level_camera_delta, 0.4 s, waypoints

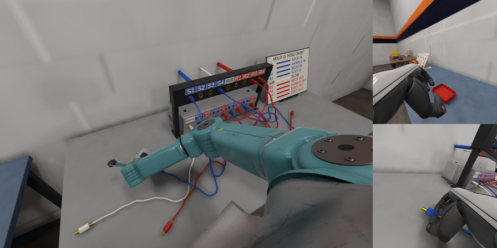R -213 616 422, -39 88 26, 42 -8 90, 3, tips 18 34 106, 18 60 108, 7 43 64. L -588 386 -139, -29 71 64, 95 25 15, 17, tips 17 -25 106, 17 -70 107, 6 -44 74. Base. Head -42 42. Camera 1449, 0 67 74, 100 0 0

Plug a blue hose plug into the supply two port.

R505425491499501500497t501512494i502487492m500501498 L500500500500500500499t500500500i500500500m500500500 E501500
